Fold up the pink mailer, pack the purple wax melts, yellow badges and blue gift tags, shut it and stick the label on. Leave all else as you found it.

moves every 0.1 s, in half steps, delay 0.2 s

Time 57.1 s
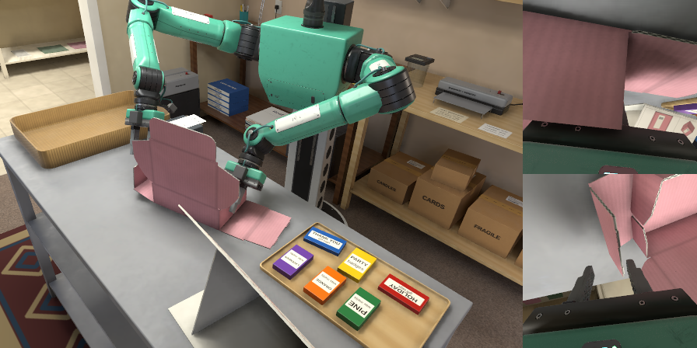C533 R422650496491586449586481453052e401576611 L488671462467571438589501453002e585586481

R551498466506500523512
R540518474503500516500e537482446
R533532480497500507504
R526544485494500503500
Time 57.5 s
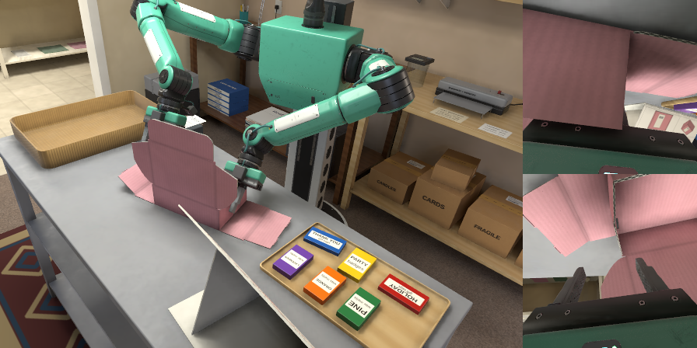C533 R434647489476585454588500453080e411568595 L488671462467571438589500453002e584586481

R520552486494500501500
R512552490496500501500
R507550495496500503486e495534487
R507546495e495536487
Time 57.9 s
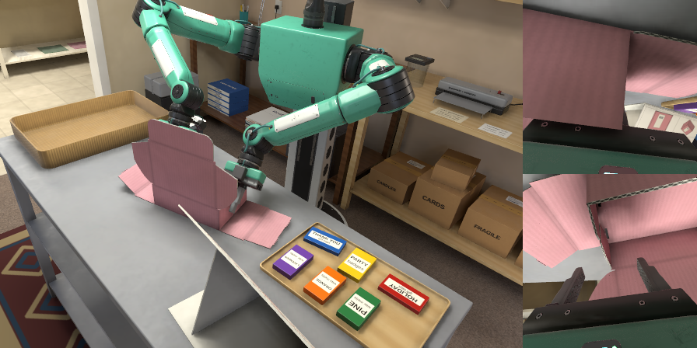C533 R440656486474583451588500453084e415570587 L488671462467571438589500453002e584586481

R509544494498500500472
R509540494
R506540497500500500491
R498534498
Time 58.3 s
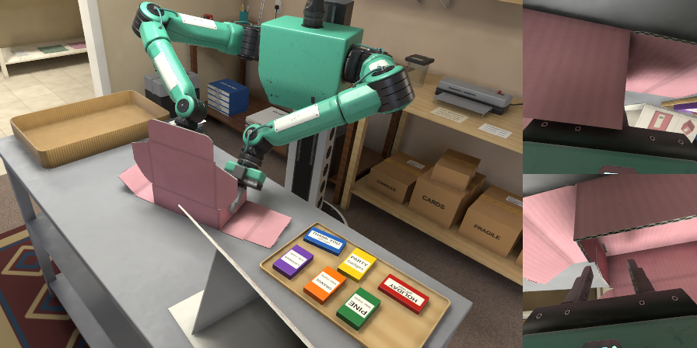C533 R441665485473582449588500453056e414577584 L488671462467571438589501453002e584586481

R492528499500500500497
R492520501
R494510501500500500492
R493504503
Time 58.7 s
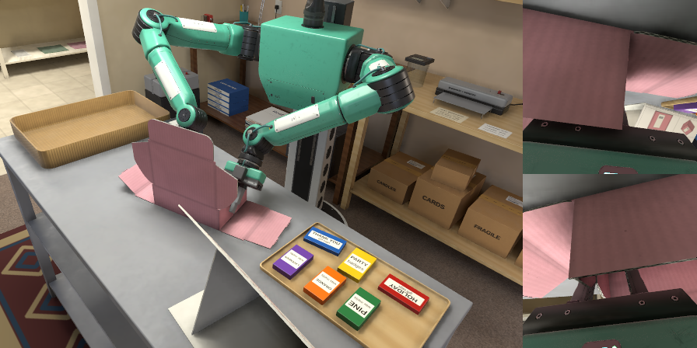C533 R441672485473582449588500453044e414582582 L488671462467571438589501453002e584586481

R491504504502500500484
R489502504
R489502504500500500500e488512512
R492502501
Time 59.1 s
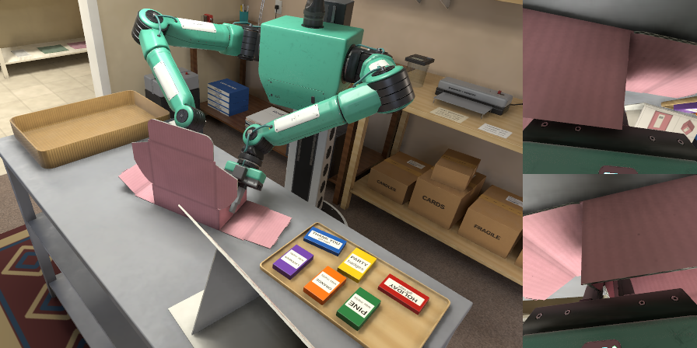C533 R439673486473582450588500453020e413582583 L488671462467571438589500453002e584586481

hold
R500502498
R500502498500500500480
hold
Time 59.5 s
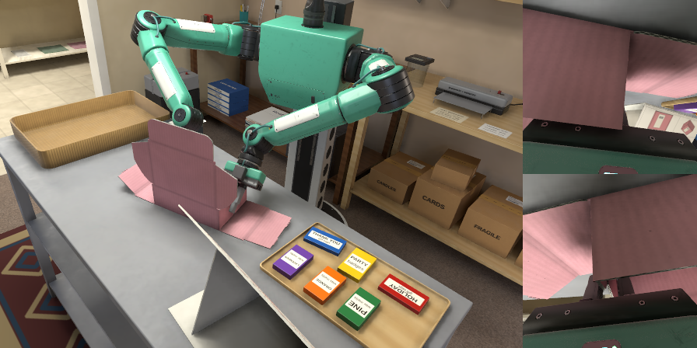C533 R438672487473582450588500453020e412584585 L488671462467571438589501453002e584586481

hold
hold
hold
hold
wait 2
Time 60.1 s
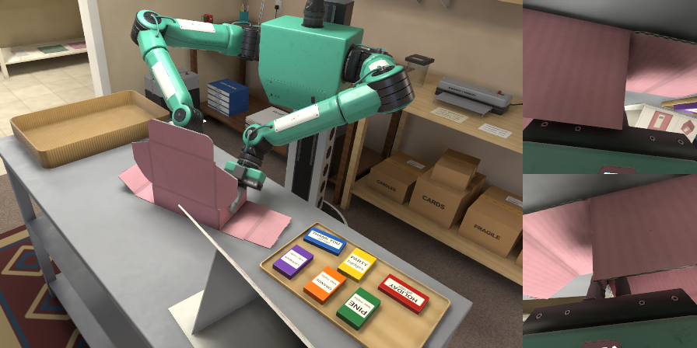C533 R438672487473582449588500453003e412584585 L488671462467571438588501453002e584586481

hold
hold
R496506499500500500510
R495514497500502500506
R497524494
